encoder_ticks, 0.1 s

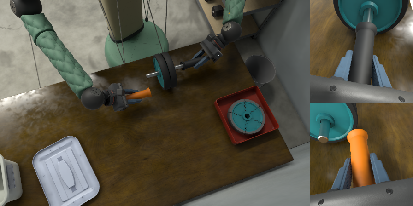R joints -11 31 2 100 85 -72 101, 575 -351 78, 25 78 -57, 96 -30 1, 34. L joints 18 30 -50 98 -99 53 -89, 596 -34 76, -4 -83 -56, -90 28 -35, 33. Torso joints 901. Base. Camera 891 -505 1039, -24 20 -95, 58 81 2
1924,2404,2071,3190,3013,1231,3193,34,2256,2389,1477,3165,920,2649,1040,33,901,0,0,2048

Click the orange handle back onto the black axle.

1854,2403,2100,3248,3012,1234,3199,1,2256,2389,1479,3162,926,2650,1035,24,901,0,0,2048
